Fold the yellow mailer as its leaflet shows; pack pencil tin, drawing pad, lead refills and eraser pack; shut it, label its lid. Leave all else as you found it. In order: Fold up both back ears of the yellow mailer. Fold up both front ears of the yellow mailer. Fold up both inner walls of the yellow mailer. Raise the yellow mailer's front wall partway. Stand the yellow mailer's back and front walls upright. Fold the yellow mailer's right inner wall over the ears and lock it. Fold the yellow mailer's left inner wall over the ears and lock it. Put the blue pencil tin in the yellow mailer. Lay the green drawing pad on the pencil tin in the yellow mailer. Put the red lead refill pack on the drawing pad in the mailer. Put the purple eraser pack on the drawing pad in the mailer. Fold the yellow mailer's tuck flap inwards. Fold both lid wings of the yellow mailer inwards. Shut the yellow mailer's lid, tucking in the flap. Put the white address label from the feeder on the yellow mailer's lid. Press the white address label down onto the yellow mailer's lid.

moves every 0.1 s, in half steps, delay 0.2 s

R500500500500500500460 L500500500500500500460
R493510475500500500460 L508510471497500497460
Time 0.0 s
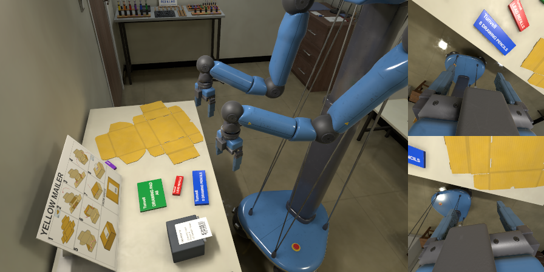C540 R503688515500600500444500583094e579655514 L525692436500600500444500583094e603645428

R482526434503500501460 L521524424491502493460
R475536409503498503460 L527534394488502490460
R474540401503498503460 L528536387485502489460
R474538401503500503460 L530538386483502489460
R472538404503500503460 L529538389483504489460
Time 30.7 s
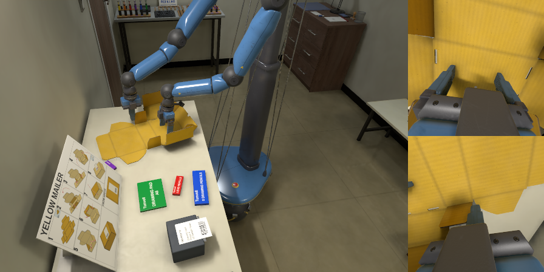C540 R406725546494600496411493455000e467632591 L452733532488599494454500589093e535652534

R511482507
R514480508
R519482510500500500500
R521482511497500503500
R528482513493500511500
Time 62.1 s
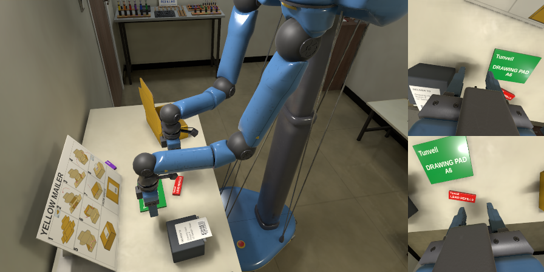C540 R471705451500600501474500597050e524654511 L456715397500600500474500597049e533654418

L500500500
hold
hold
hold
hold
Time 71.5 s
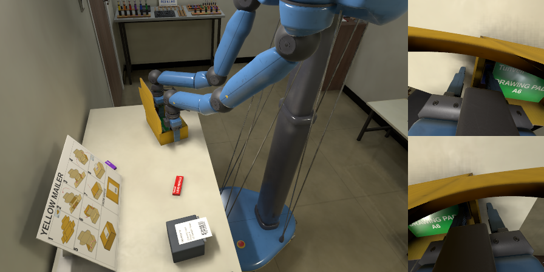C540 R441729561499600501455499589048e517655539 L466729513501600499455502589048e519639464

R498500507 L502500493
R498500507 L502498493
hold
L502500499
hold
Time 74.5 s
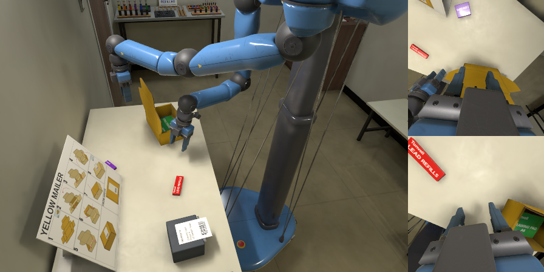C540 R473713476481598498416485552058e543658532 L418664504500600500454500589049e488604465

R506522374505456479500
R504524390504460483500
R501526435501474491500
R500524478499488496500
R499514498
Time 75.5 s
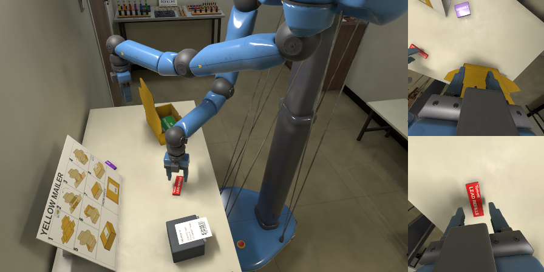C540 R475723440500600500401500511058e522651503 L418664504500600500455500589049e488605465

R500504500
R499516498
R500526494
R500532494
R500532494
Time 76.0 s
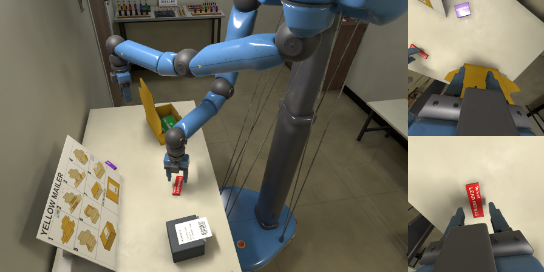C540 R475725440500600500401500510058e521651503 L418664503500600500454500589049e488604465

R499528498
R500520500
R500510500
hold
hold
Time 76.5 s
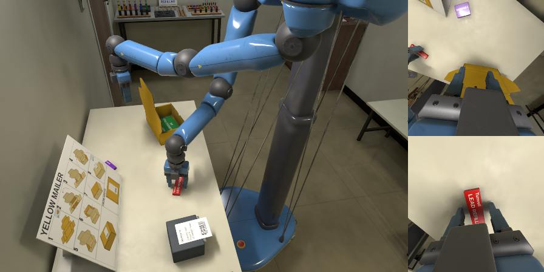C540 R475733438500600500401500510058e519650500 L418664503500600500454500589049e488604465

R503500501500500500471
hold
R500500500
hold
hold
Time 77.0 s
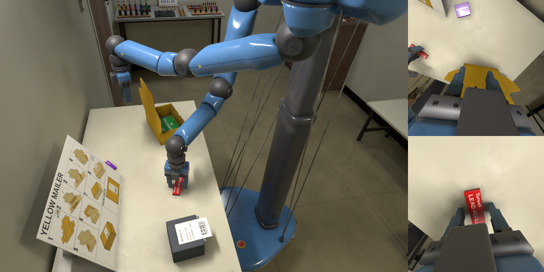C540 R475733438500600500401500510057e520650500 L418664503500600500454500589049e488604465

hold
R500496500
R500486500
R500470500
R500450500
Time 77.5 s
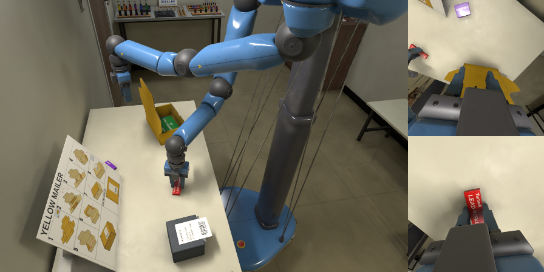C540 R475732438500600500401500510031e519650500 L418664503500600500454500589049e488604465

R502446499
R502468499
hold
R500500500
hold
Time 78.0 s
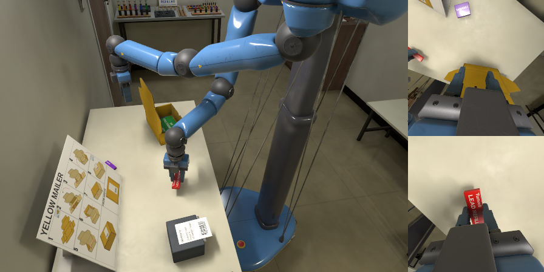C540 R475722438500600500401500510031e521651502 L418664504500600500454500589049e488604465

R501494502500502500500
R500480504500504500500
R499468520501510502500
R495470566498528505500
R494478609497540510500
R494482626496544512500
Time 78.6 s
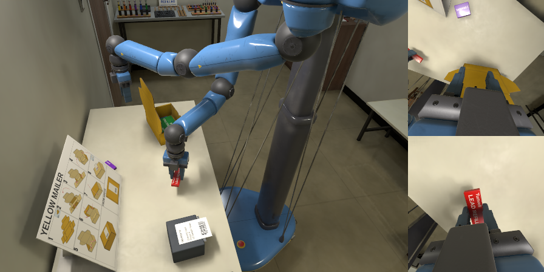C540 R474719440499600500401499514031e522652504 L418664503500600500454500589049e488604465

R494482628496546512500
R494484626496548512500
R493484624495550510500
R489484624495548504500
R480486625496544500500
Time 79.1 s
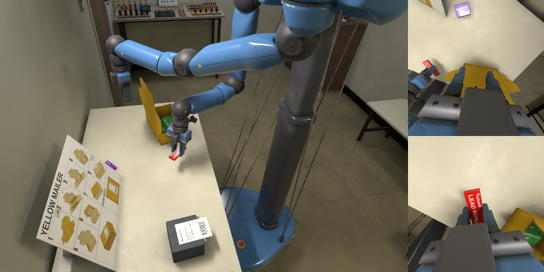C540 R473713473489599498416491553031e538658528 L418664504500600500455500589049e488604465

R472488624497536493500
R463492623500530487500
R455494619501524487500
R452498612503520486500
R461504589502520489500
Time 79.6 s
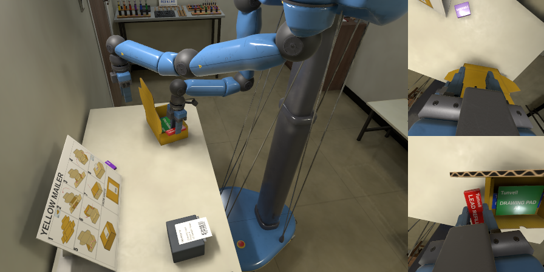C540 R467709507491600498442497581031e548658533 L418664503500600500454500589049e488604465

R473522564504516492500
R485566533503508497500
R495592510
R502574499
R501540497
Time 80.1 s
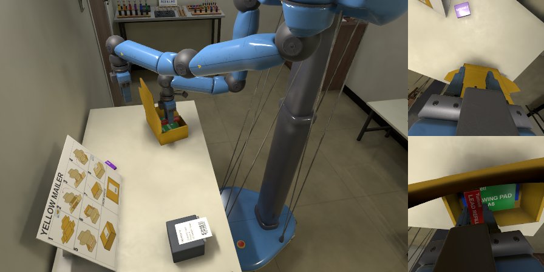C540 R458716528500600499455501589031e538658531 L418664503500600500454500589049e488604465

R499516498
R500504500500500500513
hold
hold
hold
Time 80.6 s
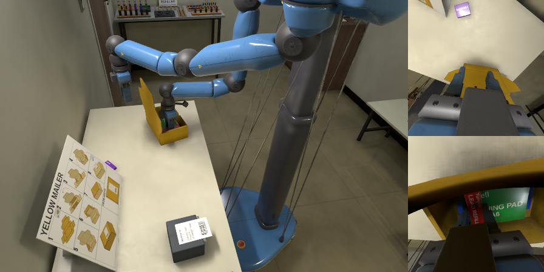C540 R459727528500600500455500589031e538658531 L418664503500600500454500589049e488604465

R500498500
hold
hold
R500464500 L511512462498496501540
R500430500 L521524424498492501540
R501414497 L527532400498490501540
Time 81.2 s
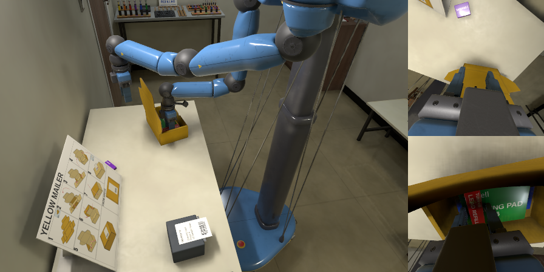C540 R459726528500600500455500589044e538658531 L418664503500600500454500589049e488604465

R501406497 L528530393498488501540
R502428499 L532532392497488499531
R503470501 L533532394496486500500
L533534394496486500500
R498500501 L531532394496486500500
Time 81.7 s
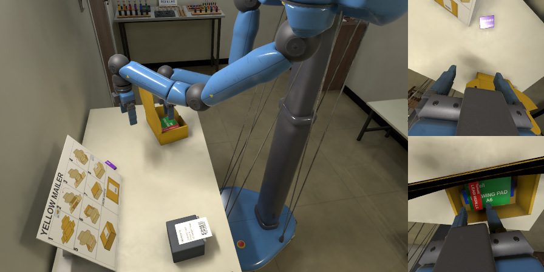C540 R459705527500600500455500589044e538658531 L425673475499600498445501583089e498628450

L531532394496484500500
L533532394496484501500
L535532393496484501500
L535530393494482502500
L533528394494482502500
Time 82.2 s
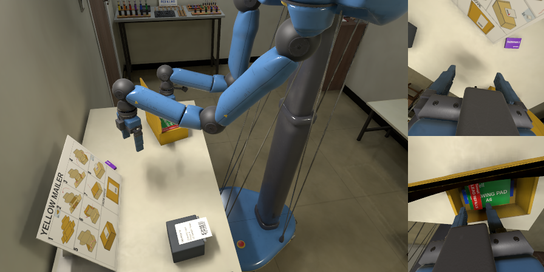C540 R459705528500600500455500589044e537658531 L434682445499600495433503574092e509642436

L534530396494480502500
L534530396493478503500
L535530395493478505500
L535530395491478505500
L535528395491478505500
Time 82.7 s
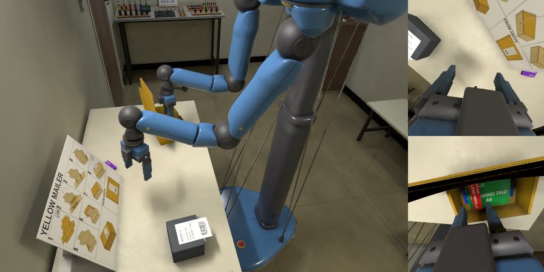C540 R459705528500600500455500589044e537658531 L443690415498599490420504560092e521649425

L535528395492476507500
L535528395492474507500
L535528395492476507500
L535530395491476505500
L535528395493476505500
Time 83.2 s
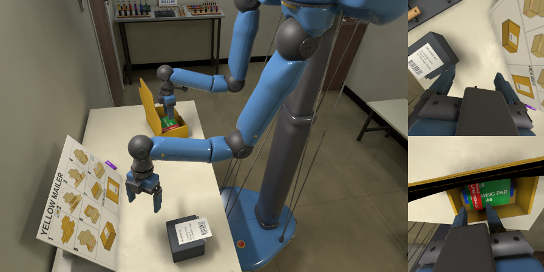C540 R459705528500600500455500589044e537658531 L452698386495598482408502540092e531653418

L535528395493480505500
L527520424495486504500
L512508468
L500500496
R501500502
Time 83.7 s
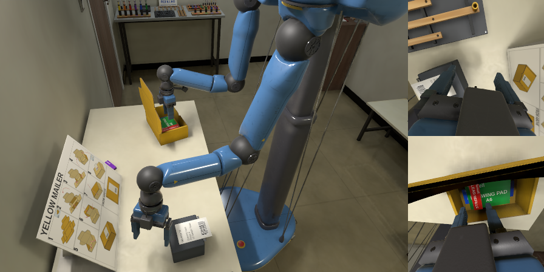C540 R459705527500600500455500589044e537658531 L461705361494597477403500523092e535653412

hold
hold
B500499498
B501491488
B502478471
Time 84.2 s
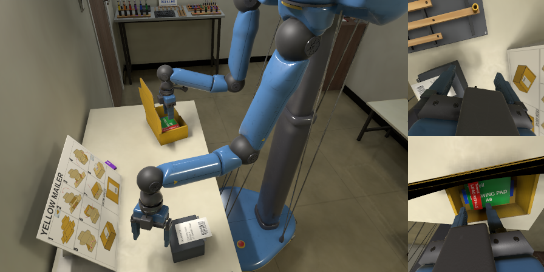C540 R459705528500600500455500589044e538658531 L460705361494597476403500523092e535653412

B503466455
B503458445
B503457444
B502462450
B501473464
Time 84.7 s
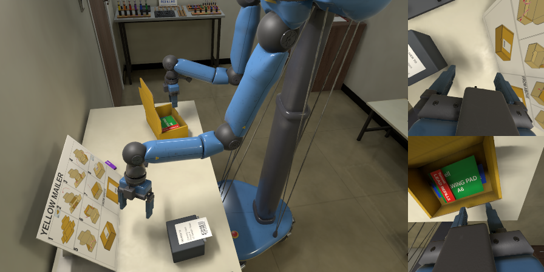C540 R463705559500600500468500595044e541658548 L440705394491597478407500537092e523653430

B500488482
B501494489
B505487479
B510473461
L495496515 B513462448
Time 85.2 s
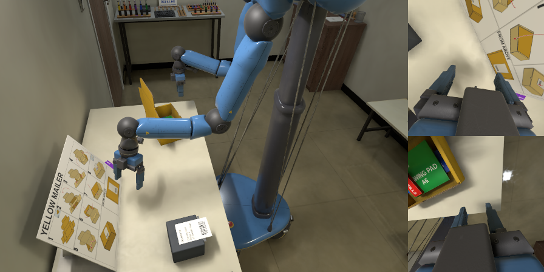C540 R470705581500600500479500598044e546658564 L430705419488597479412500547092e514653449

B514457443
B512459447
B509468458
B505483476
hold
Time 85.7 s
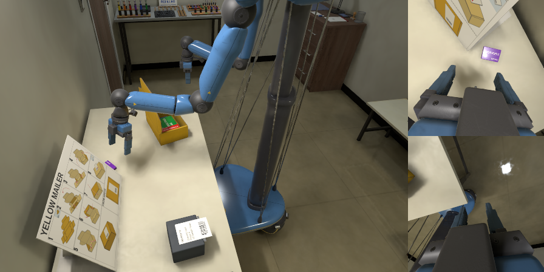C540 R481707622500600498498502600044e553658587 L410705472485597480422501563092e500653479

hold
hold
hold
hold
hold
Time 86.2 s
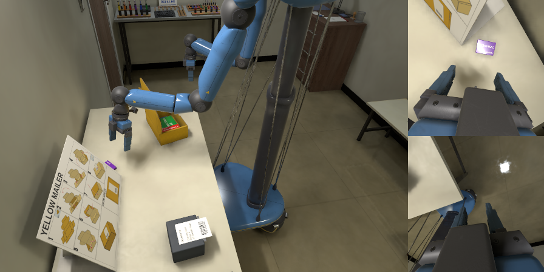C540 R483705622500600500500500600044e555658591 L409706473484597482424500565092e498653486

hold
hold
hold
hold
L467528480 B500500500
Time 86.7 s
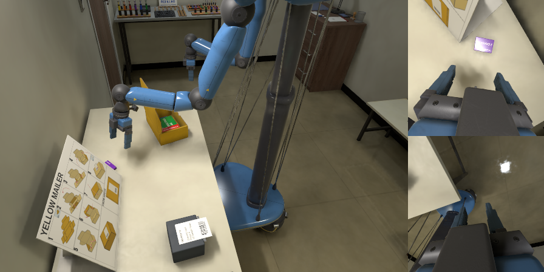C540 R484705625500600500500500600044e555658592 L409705475484597481424500565092e498653487

L437552462
L428558450
L431556447
L456548461
L483536483
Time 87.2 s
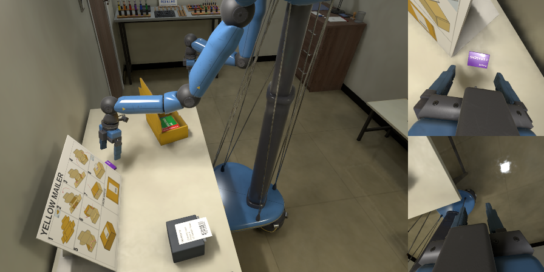C540 R484705625500600500500500600044e555658592 L396716467485597481424500565092e486648484

L499518496
hold
L501498502
hold
L499502498
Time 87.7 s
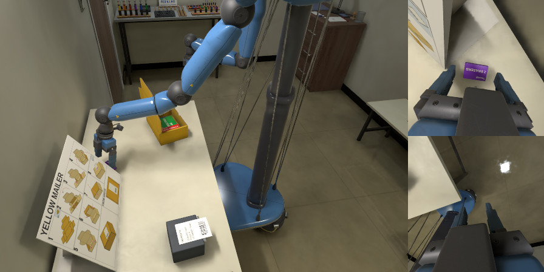C540 R484705624500600500500500600044e555658592 L392722463484597482424500565092e478643482

L499514498
L500526500
L498530501500498500500
L498530501
L498528501
